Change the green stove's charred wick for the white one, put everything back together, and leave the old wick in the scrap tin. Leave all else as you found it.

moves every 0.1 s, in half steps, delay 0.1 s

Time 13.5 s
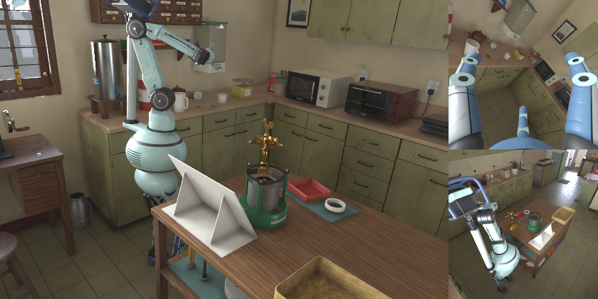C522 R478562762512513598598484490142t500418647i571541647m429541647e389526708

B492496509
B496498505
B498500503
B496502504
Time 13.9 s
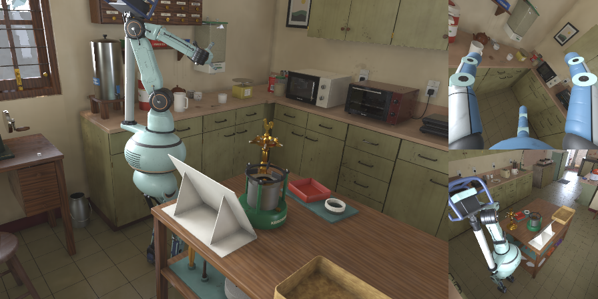C522 R476562760510513599598484492142t500418647i571541647m429541647e388526703

B492504509
B486506515
B480509522
B474511527
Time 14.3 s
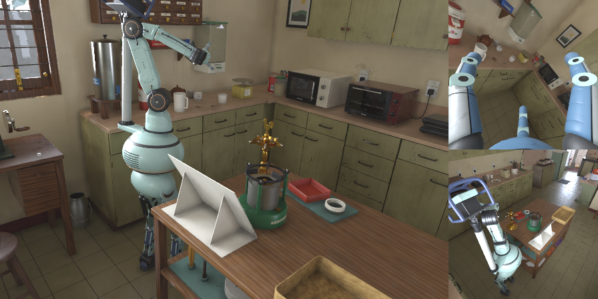C522 R470562760506513599599484496142t500418647i571541647m429541647e385526700

B470513532
B465515537
B460517543
B457518546
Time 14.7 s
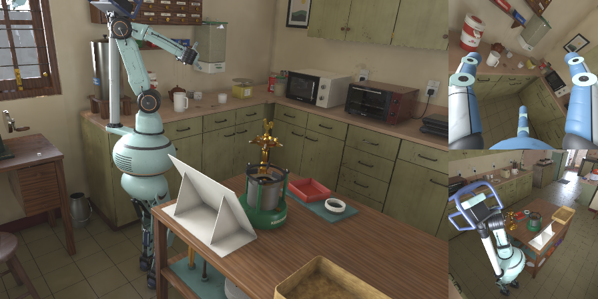C522 R450562757496513599599484506142t500418647i571541647m429541647e373526689

B452520551
B448522556
B446523558
B443523561
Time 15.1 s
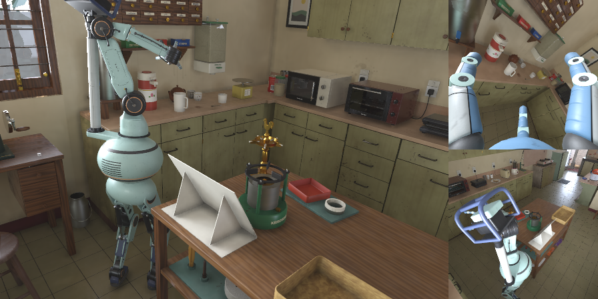C522 R420562749481513597596484522142t500418647i571541647m429541647e356526670

B439524564
B436526568
B435526569
B433527572
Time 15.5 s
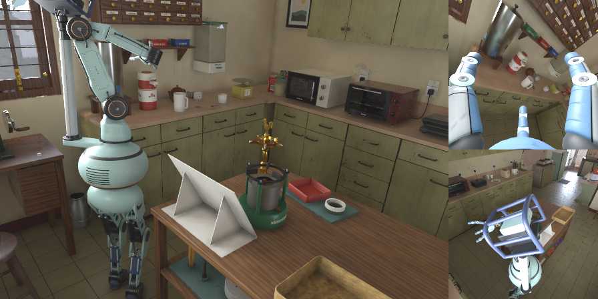C522 R387562732462513591590484540142t500418647i571541647m429541647e339526643

B432527572
B431527573
B432527572
B430528574
